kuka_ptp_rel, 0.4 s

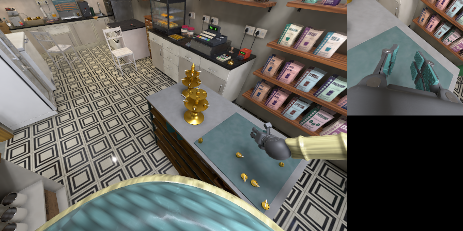R joints 124 42 22 133 12 56 128, 690 -249 1033, 79 1 -62, 1 -100 0, 42. Torso joints 796. Base. Camera 123 29 1643, 62 26 -74, 39 -92 0

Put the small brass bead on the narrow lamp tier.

PTP_REL {A1 1.75, A2 10.05, A3 -8.19, A4 -1.26, A5 -10.27, A6 -5.30, A7 -2.01}
